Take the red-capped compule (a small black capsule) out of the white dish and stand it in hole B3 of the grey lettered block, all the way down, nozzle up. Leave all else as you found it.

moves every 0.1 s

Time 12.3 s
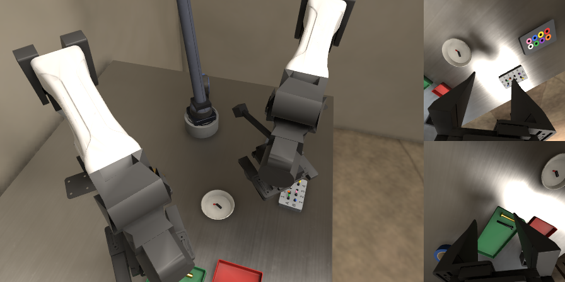C549 R468643314500600502591499542075 L524643351499600502591500541075

R500500500500500500460 L500500500500500500460
R500500500500500500460 L497502498499499500460
R500500500500500500460 L491504494499497500460
R501500501500500500472 L482509489498494499473
L472515485498490499500
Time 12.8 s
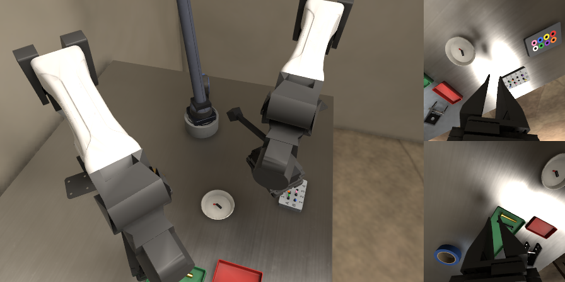C549 R468643314500600502591499542016 L520644349500600500589500546019

R500500500 L465520482498488500500
L463524479498486500500
L464526478497486500500
L466528481497487501500
L474526488498490500500
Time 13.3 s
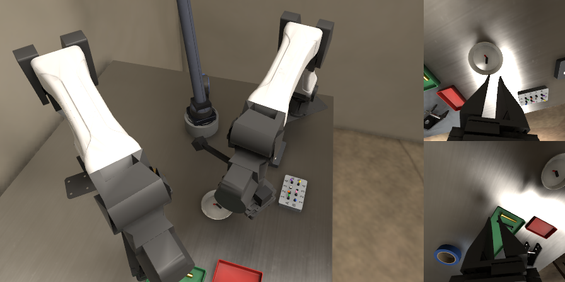C549 R468643314500600502591499542016 L504655341499600497577503563019

L484522495500494499500
L492515498
hold
L498505498
R500500500 L499502499
L499501499
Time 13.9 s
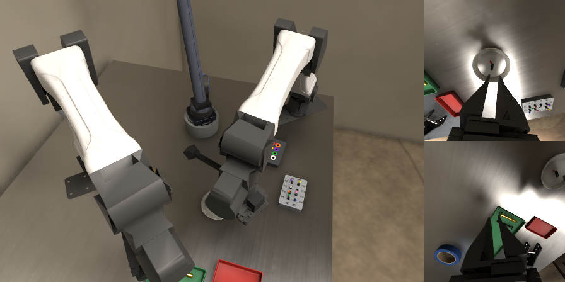C549 R468643314500600502591499542016 L502659341499600497575502566019

L498502499500500500500
hold
hold
L496507500501499500500
L494513501501498501500
L492518501501498502500
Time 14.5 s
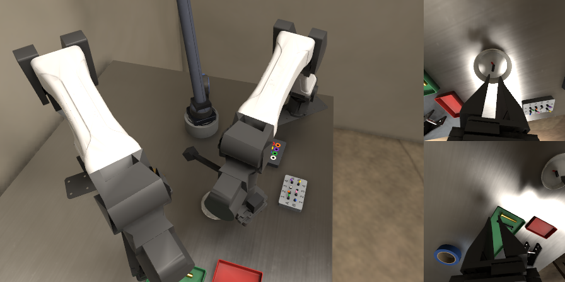C549 R468643314500600502591499542016 L500660340498600497574504567019

L493521501500498503500
L497516499500497503500
L501508497499497503500
L500502497
hold
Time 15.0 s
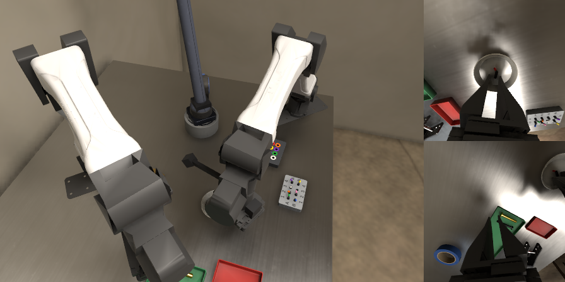C549 R468643314500600502591499542016 L500665340495600495573506568019

L500499499
L500499500500499501500
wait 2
L500501502501498500500
L501503504502498499500
L502504503
hold
L501503503
L501502503501500500500
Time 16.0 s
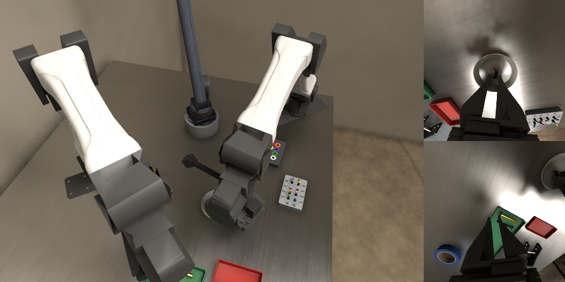C549 R468643314500600502591499542016 L500665340496600496572506569019

L502502502
hold
hold
L500501501500500500487
hold
L501501501
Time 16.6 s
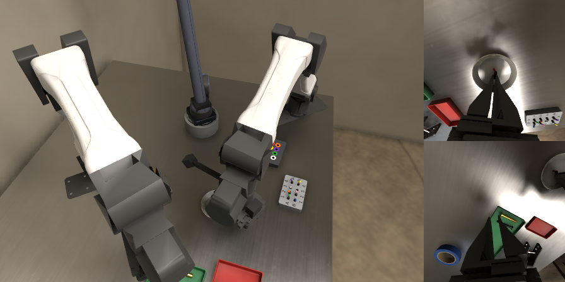C549 R468643314500600502591499542016 L500665340496600496572506569005

L501501501501500500497
hold
L500501501500500500500
R503499502500501498500 L500494500500499501505
R509497505500504496500 L501483497501497503500
R517494509500509491500 L501473495507491508500
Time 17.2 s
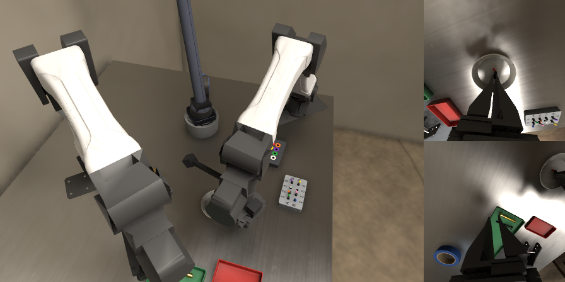C549 R469643314502600502592498540016 L500664340495600498571505570005

R526490513500514486500 L502467492515483515500
R534486517501518482500 L503468490523476522500
R539484519503520480500 L503475489529471526500
R541484521506520479500 L503482490532469528500
R541486521508519479500 L504486490534468528500
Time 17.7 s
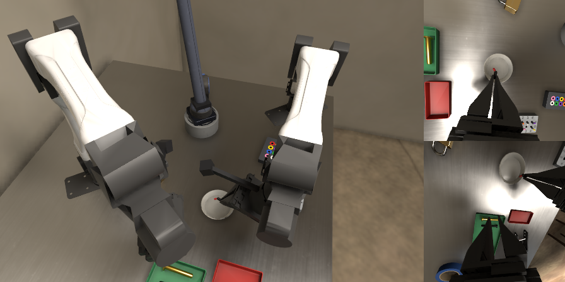C549 R484637321529596502595471512016 L501651336458588522540496591005

R541487520510517480500 L505485489531469528500
R540489519511514482500 L507483490529471528500
R534493517510511486500 L506485492524476524500
R524499513508507491500 L505487494517483517500
R513502508505503495500 L504489495509489510500
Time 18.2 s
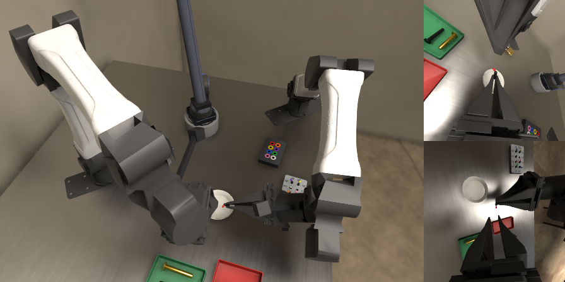C549 R501634328552585507585450486016 L504645332419552526508466594005

R506501505
R502500503501500499500 L500491499500498503500
R500499502 L499494500499500502500
R500498501500500499500
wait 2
R502500503499500499500
R503502504
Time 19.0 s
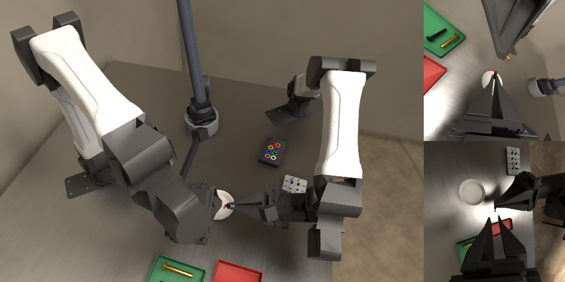C549 R502634328553584507584448484016 L504644332416549525506463593005

R506505505499501498500
R508508506499501497500
R510511506500500497500
R510513506501500498500
R509511505501500498500
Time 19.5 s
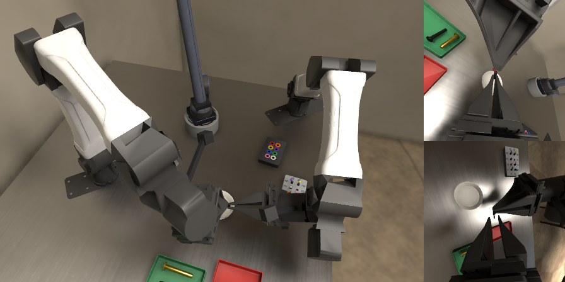C549 R506638330556582506582445484016 L504644332416549525506463593005

R506511505502500499500
R502509504
hold
R501504502501499500500
R501503501
hold
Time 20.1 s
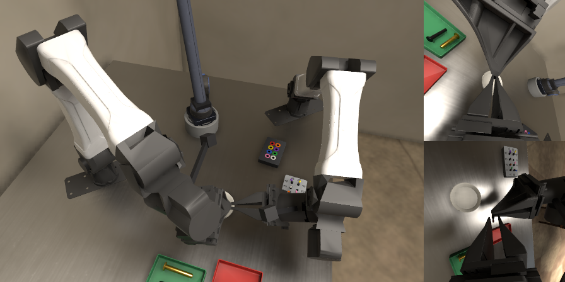C549 R507640330558582505581444484016 L504644332416549525506463593005

hold
R501502502501500500500
hold
hold
R500504503501498500500
R500505504501496500500
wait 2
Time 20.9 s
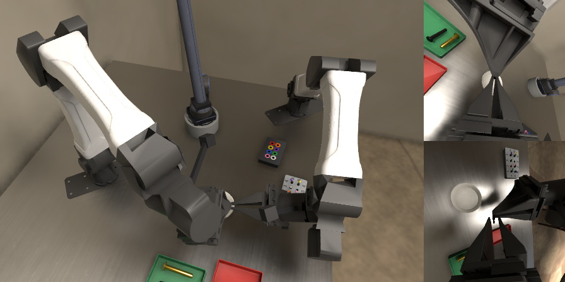C549 R507641331558581507581444486016 L504644332416549525506463593005

R501502502
hold
hold
R500501501500499500500
hold
hold
R501501502501499500484
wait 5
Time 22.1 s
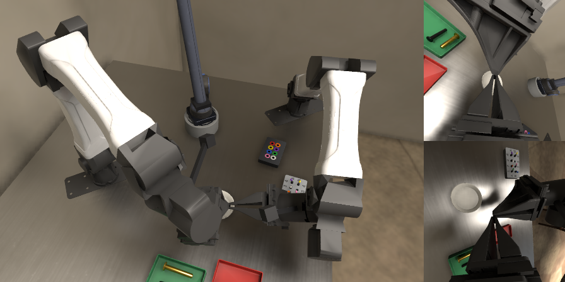C549 R507641330557582507581444486004 L504644332416549525506463593005

L500495500499500501521
hold
hold
hold
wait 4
R501498502498496501500 L509497501498499499500
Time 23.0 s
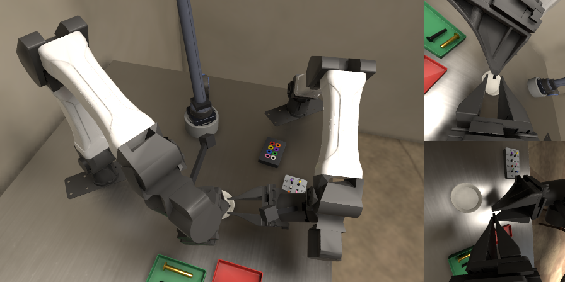C549 R507641331557582507582444486004 L504644332416549525506463593026

R503495503494490502500 L520500502496498496500
R511493507488481503500 L536501505495495492500
R520492510482472504500 L549499507493493488500
R526494513478465505500 L560496509492491484500
R529495514477461505500 L564495511492490482500
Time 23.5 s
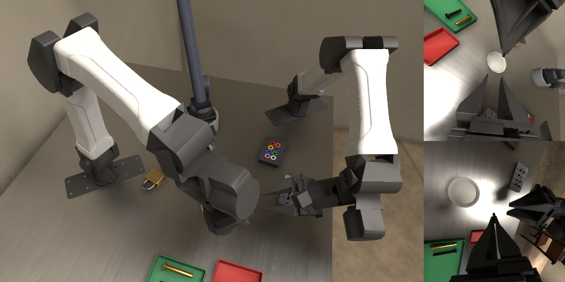C549 R514638335550586507581450532004 L524645334424564513490469594026

R531498516477460505500 L566497515494489481500
R532499517477460505500 L565499517496488481500
R533502518477459505500 L565499517496488480500
R533504518478458505500 L564497515496488479500
R533507518478458505500 L565496513497488479500
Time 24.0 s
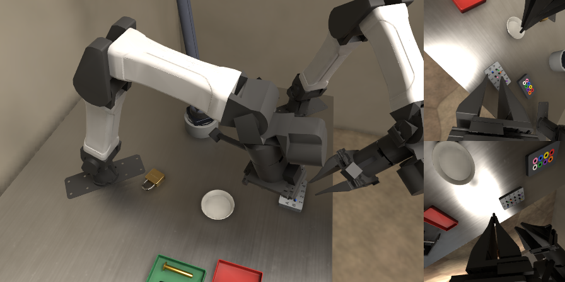C549 R530638342541591504541478589004 L554644342447584497463480591026

R532508518478459505500 L566496512498487479500
R532508518479458505500 L567494510499485479500
R532509518479458506500 L567492508501484479500
R533510518479458506500 L568491509502483479500
R534512518479458505500 L569490512503483479500
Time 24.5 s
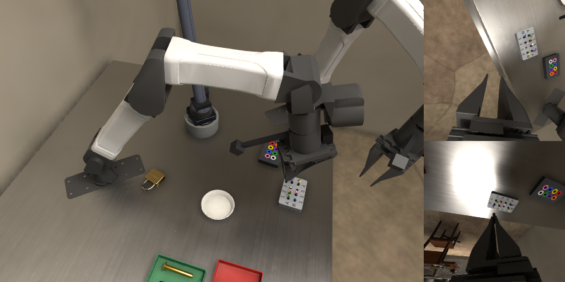C549 R545641350534594496475513596004 L585643346478597490439494579026

R533515518480459505500 L567493514504484481500
R529519517482464505500 L561497513505486484500
R521522513487474505500 L547498510505489488500
R512522508492484503500 L532500508504492492500
R506515504 L518502505503495496500
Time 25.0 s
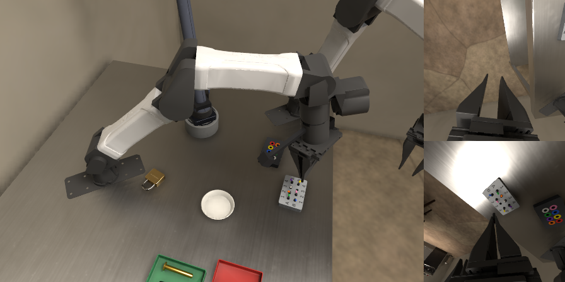C549 R555648355533594491437529572004 L607642352501600494426505567026

hold
R500505501 L504501500501499500500
R500503500 L502499499500500500500
R500502500
hold
hold
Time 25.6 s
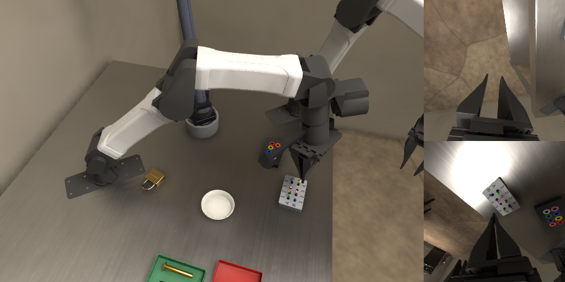C549 R555648355532594491436529572004 L608642352501600494426505567026

hold
R501503504501499500500
R501505507502499499500
R501511508503499500500
R498515507
R497518503502499502500
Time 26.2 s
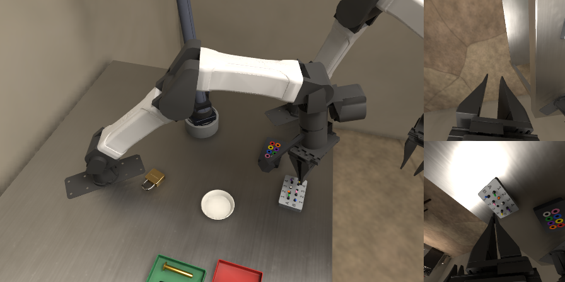C549 R555653357532595494436526572004 L608642352501600494426505567026

R497523499502499503500
R498519499
R500517499
R498514498501500502500
R498509498
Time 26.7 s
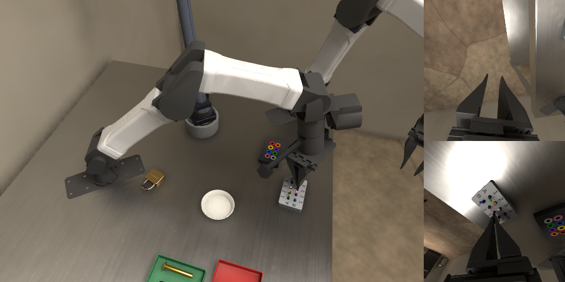C549 R555658357531595496435524572004 L608642352501600494426505567026

R499505499
R499503500500500501500
R499502499
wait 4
R500503499499498501500
R500504499499497501500
R500505498499498502500
R500507499
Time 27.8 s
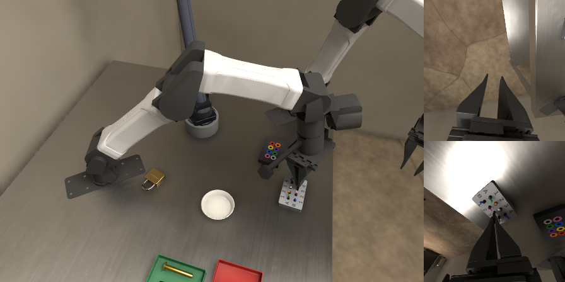C549 R555658357530595496433524570004 L608642352501600494426505567026

R500509498
R500510500500500502500
R500510500499502503500
R501509502500505503500
R501507498505505503500
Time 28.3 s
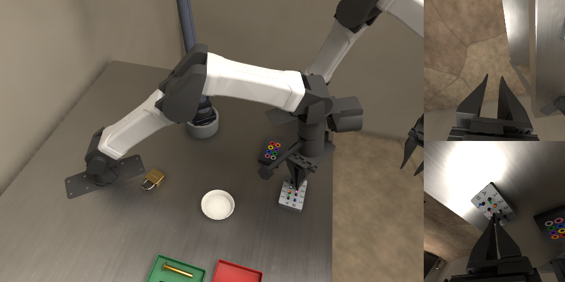C549 R555660357528596495434523572004 L608642352501600494426505567026

R501507496511502503500
R500507497514500504500
R500506496514500504500
R500507496511500503500
R500508496508500502500
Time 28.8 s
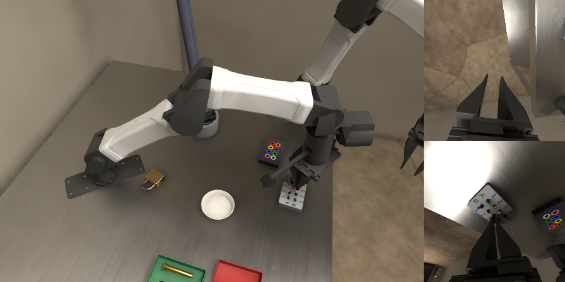C549 R555661356525596512435507576004 L608642352501600494426505567026

R499507497
hold
hold
R499506497500499502510
R499505498500499502505
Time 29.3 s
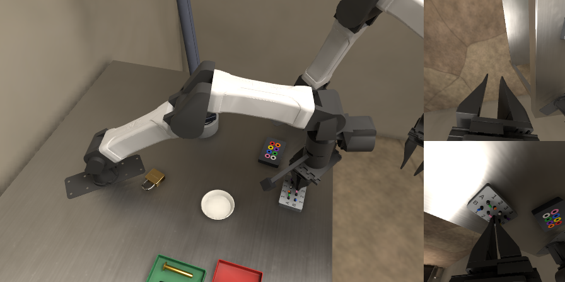C549 R555662356524596515435504576004 L608642352501600494426505567026

R499505498
hold
R500502499
R500498500500500500500
R501494500
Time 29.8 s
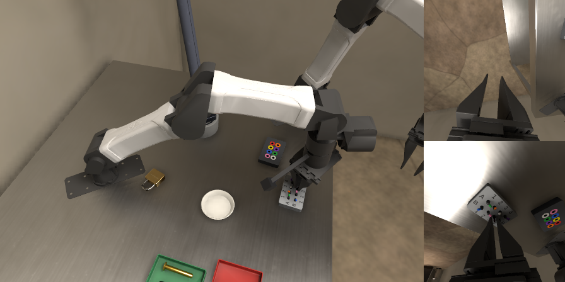C549 R555661357524596516434504575009 L608642352501600494426505567026

R501488499500501500500
R502479499
R503473500
R501479499500501501521
R497494499
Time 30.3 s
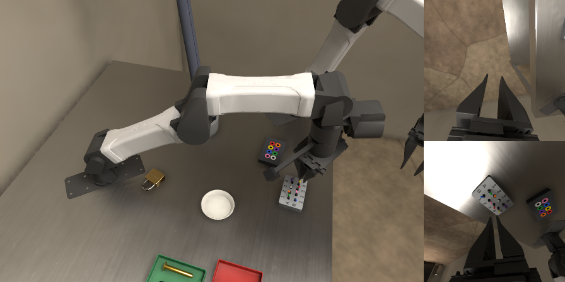C549 R557649356527595515435507576020 L608642352501600494426505567026

hold
hold
R495512501
hold
hold
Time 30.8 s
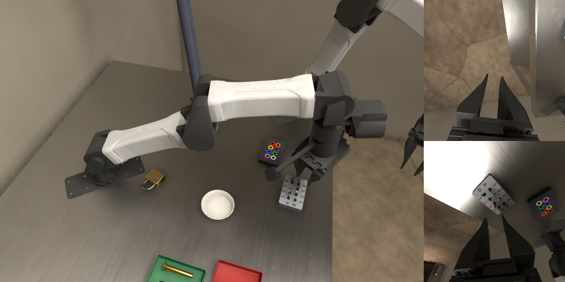C549 R558650356527595515435507576030 L608642352501600494426505567026

hold
hold
hold
hold
hold
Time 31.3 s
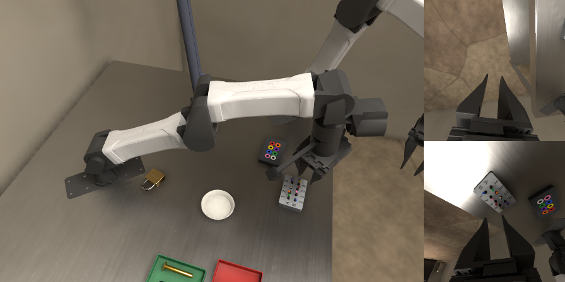C549 R558650356527595515435507576030 L608642352501600494426505567026

hold
hold
hold
hold
hold
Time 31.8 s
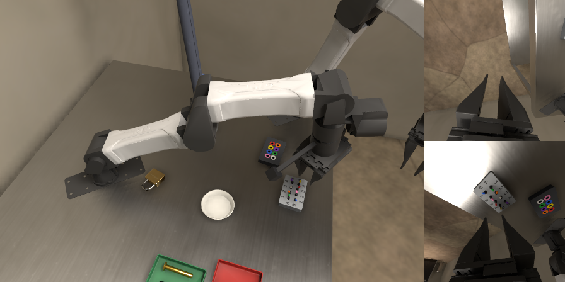C549 R558650356527595515435507576030 L608642352501600494426505567026

done
